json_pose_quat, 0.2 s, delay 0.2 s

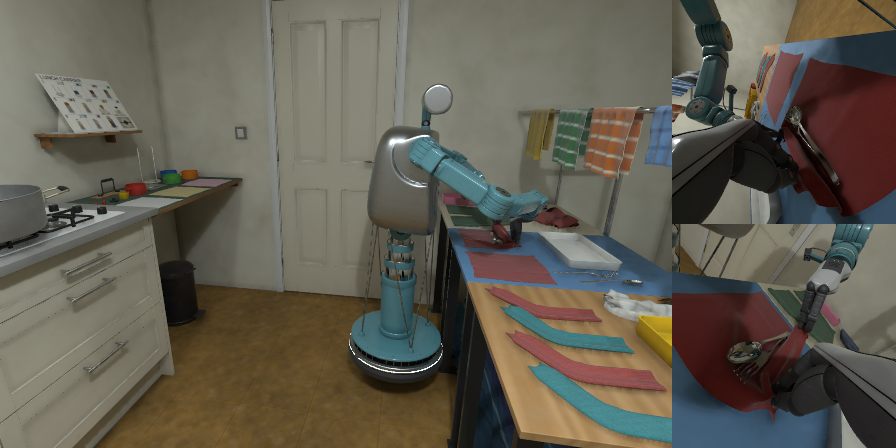R 482 -65 806, 6 0 -100, -14 99 -1, 0, tips 14 40 125, 23 50 125, 5 46 124. L 430 74 848, 50 0 -87, -6 100 -3, 0, tips 14 -39 125, 23 -48 125, 5 -50 125. Base. Camera 2 -1649 1322, -18 94 -29, 98 18 0
{"right": {"position": [0.482, -0.065, 0.806], "rotation": [0.029, -0.072, 0.997, -0.001], "gripper": 0.000, "thumb": [0.014, 0.040, 0.125], "index": [0.023, 0.050, 0.125], "middle": [0.005, 0.046, 0.124]}, "left": {"position": [0.430, 0.074, 0.848], "rotation": [0.257, -0.035, 0.966, -0.007], "gripper": 0.000, "thumb": [0.014, -0.039, 0.125], "index": [0.023, -0.048, 0.125], "middle": [0.005, -0.050, 0.125]}, "base": [0.000, 0.000, 0.000]}

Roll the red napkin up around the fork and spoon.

{"right": {"position": [0.472, -0.067, 0.825], "rotation": [0.083, -0.041, 0.996, -0.004], "thumb": [0.017, 0.061, 0.117], "index": [0.019, 0.035, 0.119], "middle": [0.005, 0.043, 0.122]}, "left": {"thumb": [0.017, -0.061, 0.117], "index": [0.019, -0.035, 0.120], "middle": [0.005, -0.043, 0.122]}}
